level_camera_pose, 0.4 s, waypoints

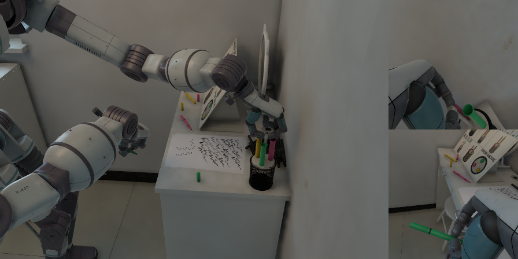R -243 765 968, -32 94 12, 61 11 78, 0, tips 24 45 133, 28 69 135, 9 56 80. L 220 669 909, 6 100 -1, -99 6 10, 1, tips 25 -42 133, 27 -70 135, 9 -56 79. Base. Camera 864, -1 57 82, 100 2 0
R439691492468594512561511578000t500500500i500500500m500500500 L555667477506600499401506510001t500500500i500500500m500500500 B500500500

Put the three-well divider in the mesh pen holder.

Rt501503499i501497499 L555680477506600499401506510000t501495498i501506497
